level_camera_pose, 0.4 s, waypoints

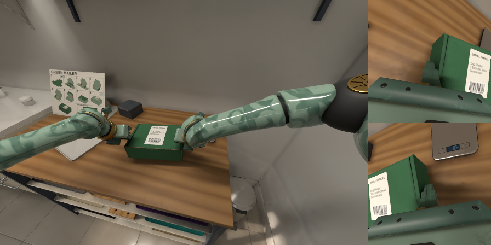R 9 409 367, -13 82 55, 97 21 -9, 0. L -246 408 390, 21 83 51, 98 -19 -8, 0. Base. Head 11 39. Camera 504, 0 63 78, 100 0 0
R502602342487582555597521491000 L439602347521583551598481492000 B500500500 E500500

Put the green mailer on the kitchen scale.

R518602353488582556597523487000 L457602361524583551597480487000 E499500
